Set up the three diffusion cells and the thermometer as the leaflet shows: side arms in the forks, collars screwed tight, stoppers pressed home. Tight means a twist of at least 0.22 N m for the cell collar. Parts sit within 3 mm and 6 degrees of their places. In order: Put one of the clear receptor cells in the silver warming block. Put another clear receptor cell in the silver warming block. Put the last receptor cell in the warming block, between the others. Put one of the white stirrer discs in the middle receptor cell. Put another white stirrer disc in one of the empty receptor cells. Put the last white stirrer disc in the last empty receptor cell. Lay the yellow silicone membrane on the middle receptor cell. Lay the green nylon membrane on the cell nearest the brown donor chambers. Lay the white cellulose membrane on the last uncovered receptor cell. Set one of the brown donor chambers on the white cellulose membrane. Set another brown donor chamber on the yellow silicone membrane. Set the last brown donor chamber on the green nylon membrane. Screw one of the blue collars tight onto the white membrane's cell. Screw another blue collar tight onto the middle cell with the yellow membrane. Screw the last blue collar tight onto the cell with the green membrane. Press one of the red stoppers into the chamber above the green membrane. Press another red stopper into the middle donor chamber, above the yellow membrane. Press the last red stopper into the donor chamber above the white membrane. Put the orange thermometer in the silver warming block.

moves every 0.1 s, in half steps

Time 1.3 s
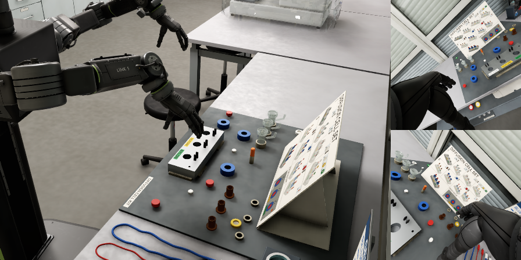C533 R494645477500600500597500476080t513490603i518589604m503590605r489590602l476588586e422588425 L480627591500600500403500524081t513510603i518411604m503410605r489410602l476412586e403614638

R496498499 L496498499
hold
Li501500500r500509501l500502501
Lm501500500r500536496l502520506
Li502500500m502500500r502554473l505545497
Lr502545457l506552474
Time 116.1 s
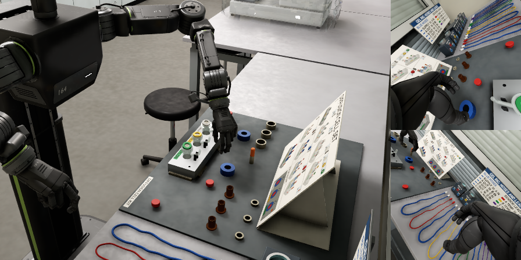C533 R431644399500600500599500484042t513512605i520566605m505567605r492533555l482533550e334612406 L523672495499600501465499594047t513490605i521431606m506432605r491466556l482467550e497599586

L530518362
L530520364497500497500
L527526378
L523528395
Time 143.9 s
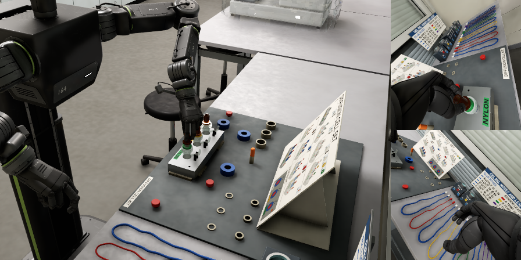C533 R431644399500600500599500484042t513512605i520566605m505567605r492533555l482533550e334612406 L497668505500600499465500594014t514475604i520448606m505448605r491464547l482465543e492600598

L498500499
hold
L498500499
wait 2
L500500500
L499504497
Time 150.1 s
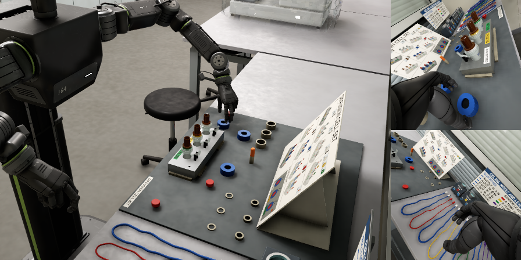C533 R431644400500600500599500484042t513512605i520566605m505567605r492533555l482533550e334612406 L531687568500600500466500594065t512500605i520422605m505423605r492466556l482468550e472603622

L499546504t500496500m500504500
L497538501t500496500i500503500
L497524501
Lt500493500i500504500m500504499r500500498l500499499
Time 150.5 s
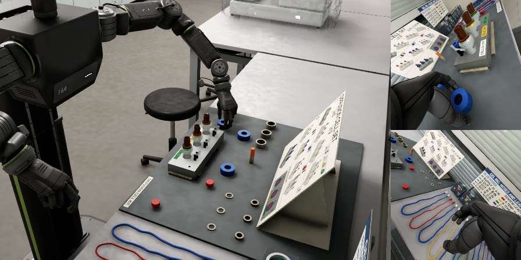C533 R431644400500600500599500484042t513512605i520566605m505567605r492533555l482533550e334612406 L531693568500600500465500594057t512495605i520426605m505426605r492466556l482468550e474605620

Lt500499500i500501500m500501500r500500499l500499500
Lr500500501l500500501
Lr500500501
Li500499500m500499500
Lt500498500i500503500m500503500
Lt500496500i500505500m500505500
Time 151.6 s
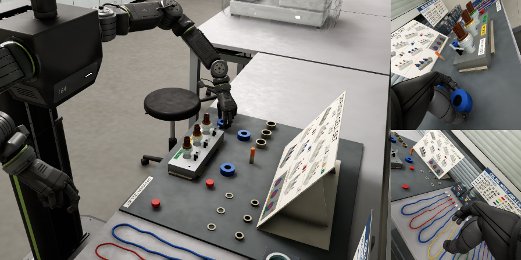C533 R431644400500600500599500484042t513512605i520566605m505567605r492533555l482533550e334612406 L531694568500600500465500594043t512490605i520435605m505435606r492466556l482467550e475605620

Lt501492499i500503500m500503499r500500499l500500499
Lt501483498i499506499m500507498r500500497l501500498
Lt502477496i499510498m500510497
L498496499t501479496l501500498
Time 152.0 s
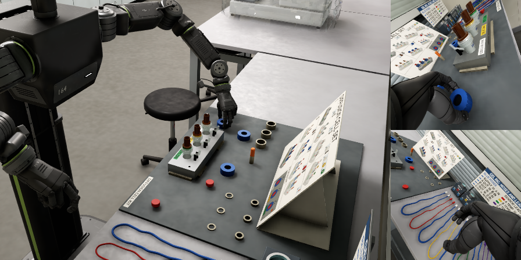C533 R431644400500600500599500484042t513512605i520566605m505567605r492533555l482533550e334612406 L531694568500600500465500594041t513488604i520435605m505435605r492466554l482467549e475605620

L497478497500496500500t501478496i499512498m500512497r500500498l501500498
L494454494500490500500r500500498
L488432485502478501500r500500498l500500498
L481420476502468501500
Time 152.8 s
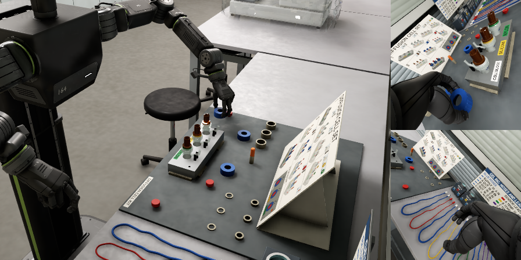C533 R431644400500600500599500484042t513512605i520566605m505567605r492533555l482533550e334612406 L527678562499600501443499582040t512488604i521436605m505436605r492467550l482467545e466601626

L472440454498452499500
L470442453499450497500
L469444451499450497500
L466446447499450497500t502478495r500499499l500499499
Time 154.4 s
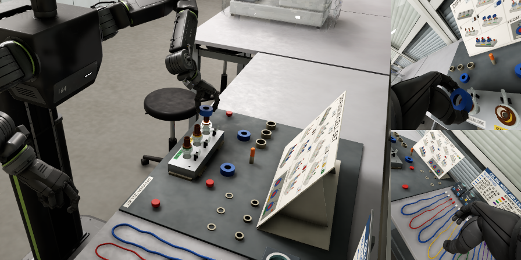C533 R431644400500600500599500484042t513512605i520566605m505567605r492533555l482533550e334612406 L513663540499600499409498459040t512488604i521436605m505436605r491464547l482465543e491580595

L506502508505434498500e521442406
L502506505e511474446
hold
hold
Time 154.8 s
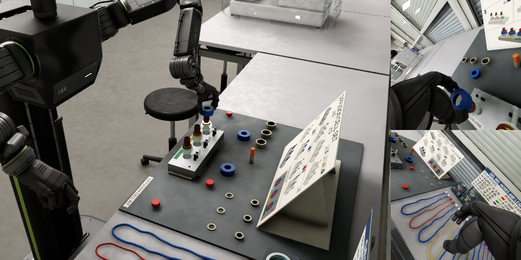C533 R431644399500600500599500484042t513512605i520566605m505567605r492533555l482533550e334612406 L514664540500600500424500435040t512488604i521436605m505436605r491464547l482465543e493573584

L499500504
hold
hold
L499500504t503478496i498512498
L498504506
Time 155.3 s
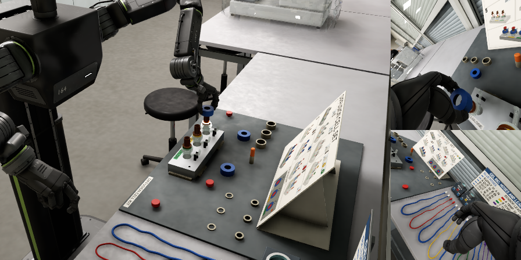C533 R431644399500600500599500484042t513512605i520566605m505567605r492533555l482533550e334612406 L514664541500600501424500435040t513488604i521436605m505436605r491464547l482465543e493573583

L499508508
L500510506
L499512504
L499514504
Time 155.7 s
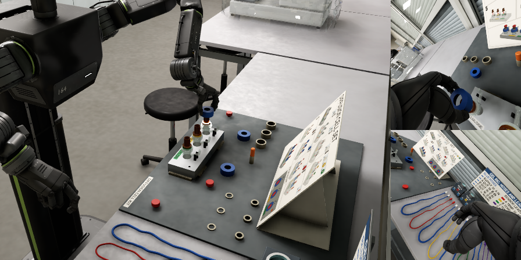C533 R431644399500600500599500484042t513512605i520566605m505567605r492533555l482533550e334612406 L514666541500600501424500435040t514488604i521436605m505436605r491464547l482465543e494574583

L497516501
L499516502
L499516502
L499516502
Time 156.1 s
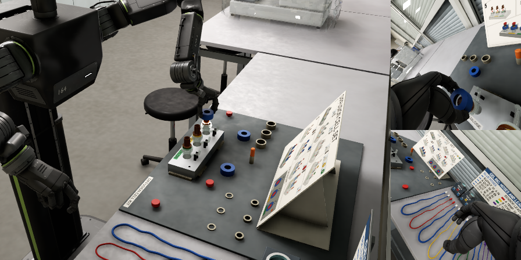C533 R431644399500600500599500484042t513512605i520566605m505567605r492533555l482533550e334612406 L514668541500600501424500435040t514488604i521436605m505436605r491464547l482465543e494575583

L499516502
L497516501t500477495m500510497
L497516501
L499516502
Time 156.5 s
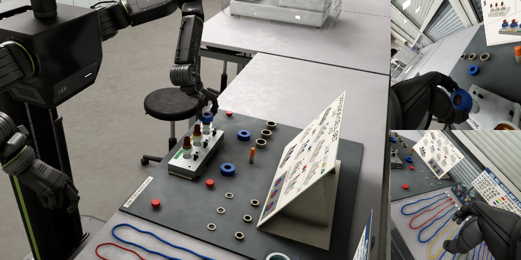C533 R431644399500600500599500484042t513512605i520566605m505567605r492533555l482533550e334612406 L514671541500600501424500435040t513488604i521436605m505436605r491464547l482465543e495577582

L499514502
L499514502
L497516501
L497516501
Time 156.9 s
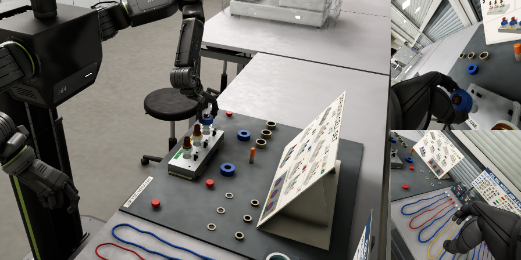C533 R431644399500600500599500484042t513512605i520566605m505567605r492533555l482533550e334612406 L514673541500600501424500435040t512488604i521436605m505436605r491464547l482465543e496579581

L499516502
L499516502
hold
hold
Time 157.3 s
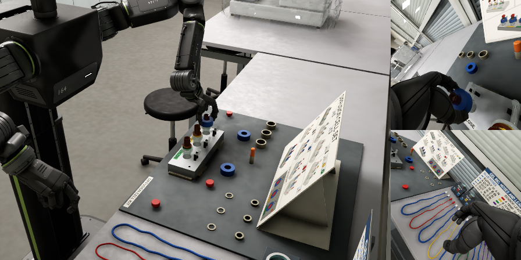C533 R431644399500600500599500484042t513512605i520566605m505567605r492533555l482533550e334612406 L514676541500600501424500435040t512488604i521436605m505436605r491464547l482465543e497580580

hold
L499498502
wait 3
L497500501
hold
L497500501498524499500t503476495i497513497e495510526
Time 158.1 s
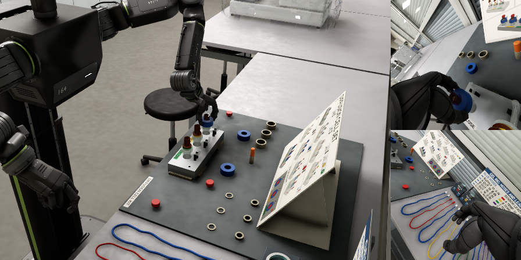C533 R431644399500600500599500484042t513512605i520566605m505567605r492533555l482533550e334612406 L514675541500600501424501435040t512488604i521436605m505436605r491464547l482465543e497580580

L497500501497570501500e480524574
L497500503497612501500
L495500502499640502500
L494500500498654499500e411570676
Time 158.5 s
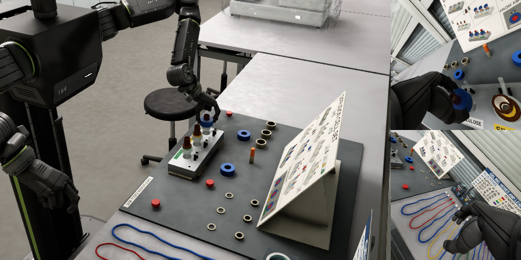C533 R431644400500600500599500484042t513512605i520566605m505567605r492533555l482533550e334612406 L514676541499600501402499483040t514488604i519436605m504436605r491464547l482465543e492584594

L494502500498658499500t500476495e394580670
L495502502498656499500e391580646
L495502507499646497500
L495502507497636497500e437530563
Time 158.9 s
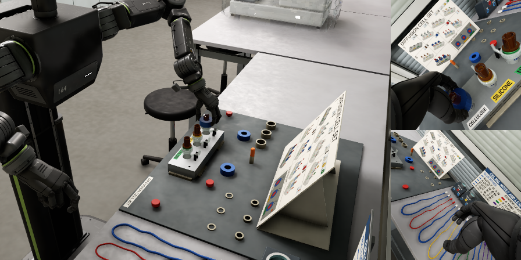C533 R431644400500600500599500484042t513512605i520566605m505567605r492533555l482533550e334612407 L513676541498600503419497559040t513486605i519434605m504435605r491464547l482465543e478595616

L496500505494622498500t500479495m501513497e466512530
L499502504494612500500e490506509
L501502504496606501500e508512496
Re503500499 L501502504497612501500e519520483
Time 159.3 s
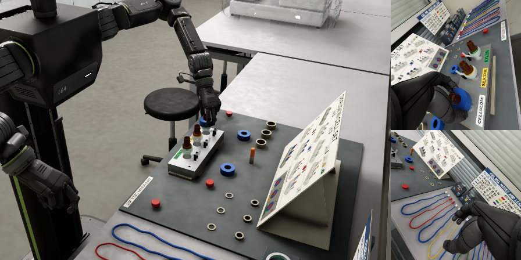C533 R431644399500600500599500484042t513512605i520566605m505567605r492533555l482533550e334612406 L513676541500600502466498594040t512486604i519434605m505434605r491464547l482465543e474597620

L499502502497622501500
L497500501497636503500
L497500501494646504500
L497500501494654504500
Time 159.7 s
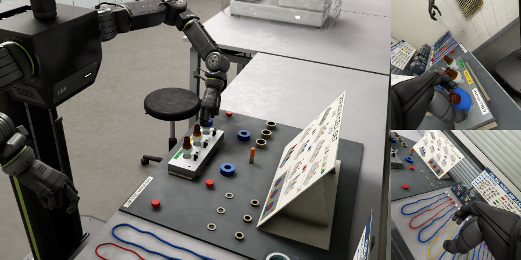C533 R430644399500600500599500484042t513512605i520566605m505567605r492533555l482533550e334612406 L514676542501600502534498594040t512486604i519434605m505434605r491464547l482465543e480600615

L497502501496658505500e579508397
L497502501499660504500
Re503500499 L498502499499662502500e575480374
L499502497499662502500e570442351
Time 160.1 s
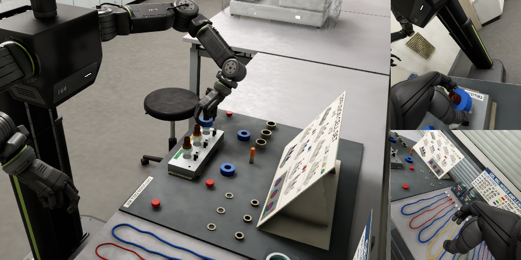C533 R431644400500600500599500484042t513512605i520566605m505567605r492533555l482533550e334612406 L513676542501600500592499539040t512488604i519436605m505436605r491464547l482465543e491600600

L500502500501662503500e563412331
L503500503504660501500t501476495i499512498m501510498e544400331
L502500505504660499500e525416352
L502500505504634499500
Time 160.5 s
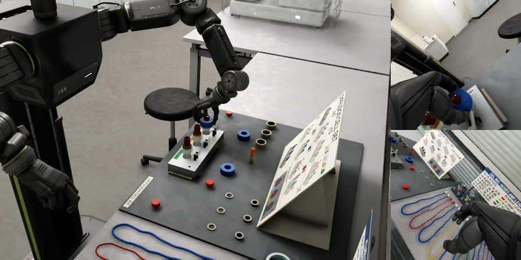C533 R431644399500600500599500484042t513512605i520566605m505567605r492533555l482533550e334612406 L513676541501600499591499458040t513489604i520436605m505437605r491464547l482465543e499588577

L501500504502590501500
L501500504502548501500
hold
hold
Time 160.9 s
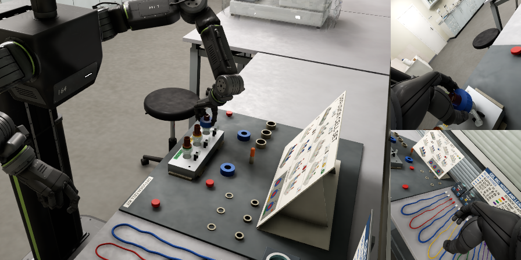C533 R431644399500600500599500484042t513512605i520566605m505567605r492533555l482533550e334612406 L513676541500600500575500433040t512489604i520436605m505436605r491464547l482465543e499584570

hold
hold
Lt500487498i499506499m500505499
Lt500501500i500501500m500501500
Li500499500m500499500
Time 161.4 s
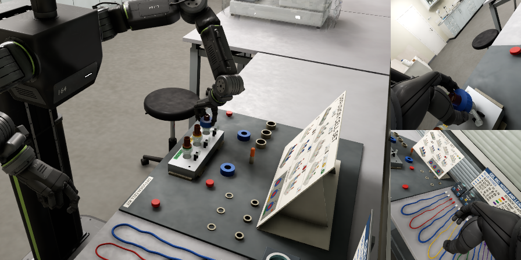C533 R431644399500600500599500484042t513512605i520566605m505567605r492533555l482533550e334612406 L513676541500600500574500433042t512490604i520436605m505436605r491464547l482465543e499584569

Lt500501500i500498500m500498500
Lt500501500i500497500m500497500
Lt500502500i500497500m500497500
Lt500506500i500493500m500493500r500500502l500500501
Lt500504500r500501503l500502505
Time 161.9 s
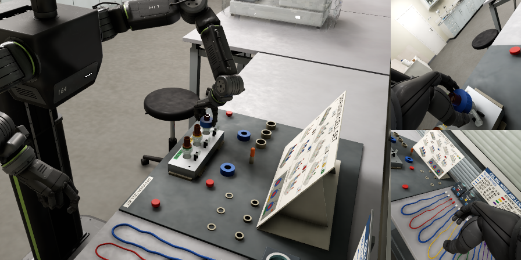C533 R431644399500600500599500484042t513512605i520566605m505567605r492533555l482533550e334612406 L514676541500600500574500433052t512494604i520430605m505430605r491464548l482465544e499584569

Lt500502500r500502506
Ll500501502
L499500502500476500500r500500503l501500501e500500500
L499498502500432500500r500500502l501500501
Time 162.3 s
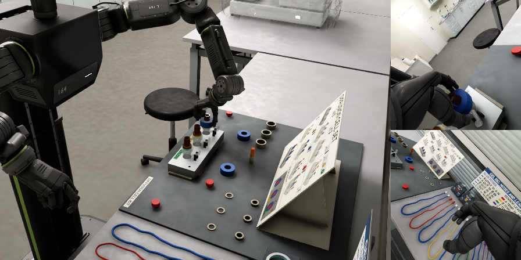C533 R431644399500600500599500484042t513512605i520566605m505567605r492533555l482533550e334612406 L514676541500600500577500437056t512495604i520427605m505427605r491466553l482467547e499584570

L502498501500388500500t501499500l501501502e495530562
L501500503500360500500r500500502l500500501e488550600
L501500504500348500500l500500501e476560625
L499500504499344502500l500500501e463568640
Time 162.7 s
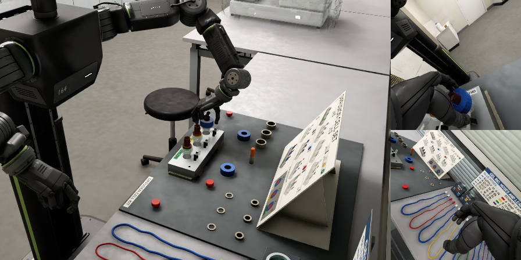C533 R431644399500600500599500484042t513512605i520566605m505567605r492533555l482533550e334612407 L514677541501600501600499501055t513495604i520427605m505427605r491466555l482467549e498589581

L499498504498342499500e447566647
L499496504498340499500e433554646
L501496504498340499500
L499496504498340499500e416526623
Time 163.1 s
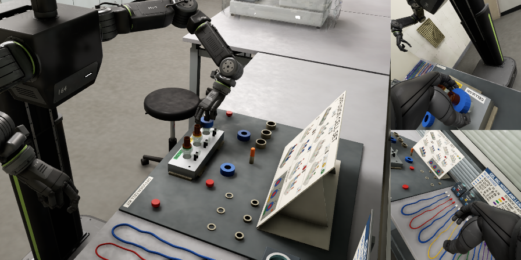C533 R431644400500600500599500484042t513512605i520566605m505567605r492533555l482533550e334612407 L514677541501600502567498574055t513495604i520427605m505427605r491466555l482468550e490597602

L499496502496342499500
L498496499496346499500
Re503498499 L498494499494352498500e427510574
L497494497494364498500
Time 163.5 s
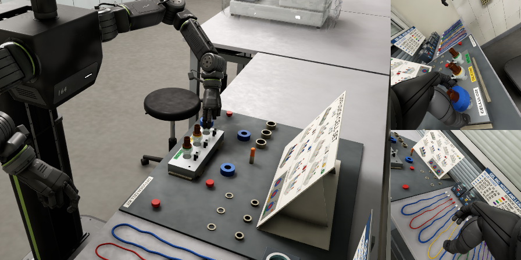C533 R431644400500600500599500484042t513512605i520566605m505567605r492533555l482533550e334613406 L514677542500600504494496600055t513495604i520427605m505427605r491466555l482468550e478599617

Re500496500 L496494494494374498500e454518541
L496492492495378496500
L498494493496378494500
L502492494496372492500
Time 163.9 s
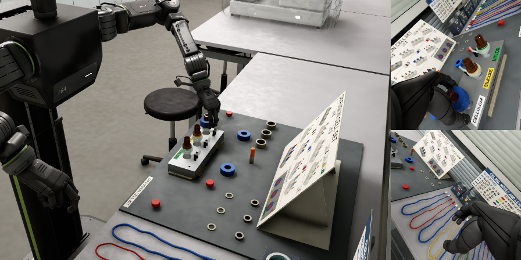C533 R431644400500600500599500484042t513512605i520566605m505567605r492533555l482533550e334612406 L513677542497600504436495576055t513495604i520427605m505427605r491466555l482468550e473602621

L504492495494362492500
L506490496495358490500
L503492497497376490500e558514444
L503492497499400491500e554516445
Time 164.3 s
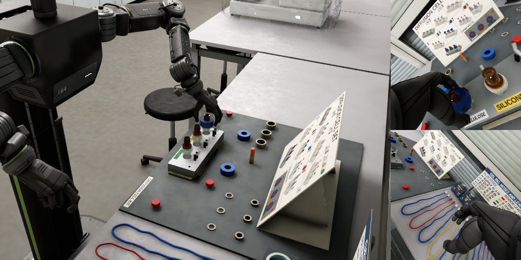C533 R431644400500600500599500484042t513512605i520566605m505567605r492533555l482533550e334612406 L514677541498600501402498518055t513495604i520427605m505427605r491466555l482468550e478605617

L501494498500420494500e549508445
L497498497499430497500e558472434
Re500496500 L497500497500428500500e574422401
L498500499502406501500e590370350
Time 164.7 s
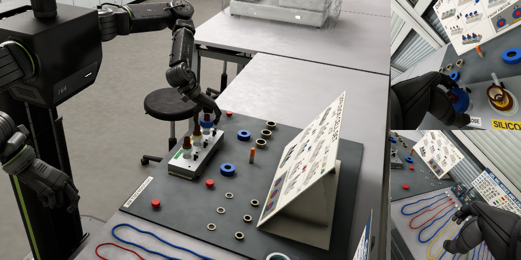C533 R431644400500600500599500484042t513512605i520566605m505567605r492533555l482533550e334612406 L513677540498600498402498480055t513495604i520427605m505427605r491466555l482468550e486603607

L504494508505390498500e581360321
L509490512506406496500e554388356
L508486513506438494500
hold
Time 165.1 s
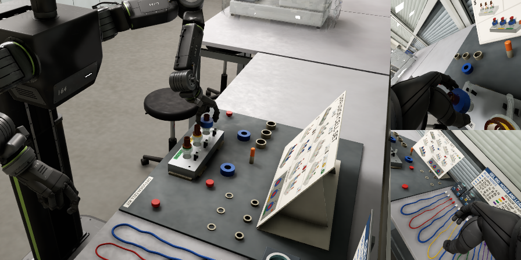C533 R431644399500600500599500484042t513512605i520566605m505567605r492533555l482533550e334612406 L514677541500600499421499439055t513495604i520427605m505427605r491466555l482468550e496586586

hold
hold
hold
hold
